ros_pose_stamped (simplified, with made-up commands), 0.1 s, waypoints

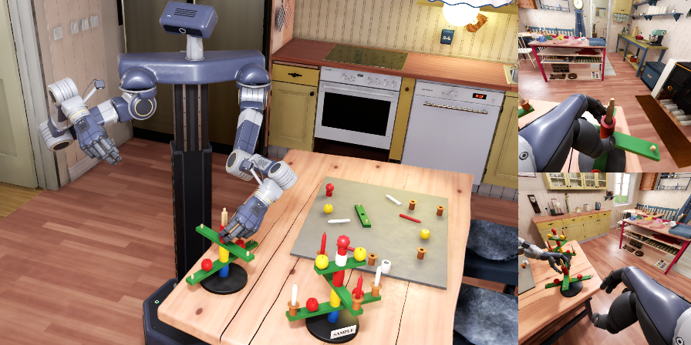R 460 -303 362, 0 58 -82, 100 0 0, 46, tips 15 16 125, 23 77 126, 6 78 126, -10 40 66, -21 39 59. L 644 -8 175, -26 -59 -76, -91 41 -1, 30, tips 15 -24 124, 24 -69 125, 6 -69 125, -10 -41 61, -22 -40 55. Base. Camera 1934 -281 1063, -85 24 -46, 25 97 4
right_pose: {position: {x: 0.4598, y: -0.3028, z: 0.3625}, orientation: {x: -0.674, y: -0.674, z: -0.214, w: 0.214}}
right_gripper: {position: 0.0461}
right_thumb: {thumb_x: 0.0151, thumb_y: 0.0164, thumb_z: 0.1247}
right_index: {index_x: 0.0234, index_y: 0.0773, index_z: 0.1256}
right_middle: {middle_x: 0.0062, middle_y: 0.0777, middle_z: 0.1257}
right_ring: {ring_x: -0.0098, ring_y: 0.0403, ring_z: 0.0659}
right_little: {little_x: -0.0212, little_y: 0.0389, little_z: 0.0593}
left_pose: {position: {x: 0.6444, y: -0.0079, z: 0.1748}, orientation: {x: 0.507, y: -0.790, z: 0.190, w: 0.287}}
left_gripper: {position: 0.0299}
left_thumb: {thumb_x: 0.0151, thumb_y: -0.0244, thumb_z: 0.1242}
left_index: {index_x: 0.0242, index_y: -0.0692, index_z: 0.1251}
left_middle: {middle_x: 0.0058, middle_y: -0.0694, middle_z: 0.1252}
left_ring: {ring_x: -0.0100, ring_y: -0.0409, ring_z: 0.0605}
left_little: {little_x: -0.0217, little_y: -0.0403, little_z: 0.0552}
base: {forward: 0.0000, left: 0.0000, turn_left: 0.000}

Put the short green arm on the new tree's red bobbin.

right_pose: {position: {x: 0.4600, y: -0.3025, z: 0.3625}, orientation: {x: -0.674, y: -0.674, z: -0.214, w: 0.214}}
right_gripper: {position: 0.0462}
right_thumb: {thumb_x: 0.0152, thumb_y: 0.0162, thumb_z: 0.1247}
right_middle: {middle_x: 0.0062, middle_y: 0.0773, middle_z: 0.1257}
right_ring: {ring_x: -0.0099, ring_y: 0.0408, ring_z: 0.0654}
right_little: {little_x: -0.0210, little_y: 0.0396, little_z: 0.0585}
left_pose: {position: {x: 0.6447, y: -0.0081, z: 0.1757}, orientation: {x: 0.507, y: -0.790, z: 0.189, w: 0.287}}
left_gripper: {position: 0.0298}
left_thumb: {thumb_x: 0.0153, thumb_y: -0.0250, thumb_z: 0.1242}
left_index: {index_x: 0.0242, index_y: -0.0693, index_z: 0.1251}
left_middle: {middle_x: 0.0066, middle_y: -0.0701, middle_z: 0.1252}
left_ring: {ring_x: -0.0100, ring_y: -0.0404, ring_z: 0.0655}
left_little: {little_x: -0.0209, little_y: -0.0391, little_z: 0.0578}
base: {forward: -0.0003, left: 0.0001, turn_left: 0.000}
